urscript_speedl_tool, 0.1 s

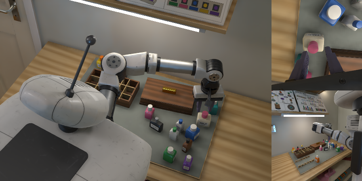R 293 1196 968, -1 100 1, -100 0 -6, 36. Base. Camera 1303, 1 75 66, 100 -1 0

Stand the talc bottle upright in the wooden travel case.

speedl(in_tool([0.008, -0.021, 0.012, 0.00, 0.00, 0.00]), a=5)
rq_move(171)
set_base([0.000, 0.000, 0.00])
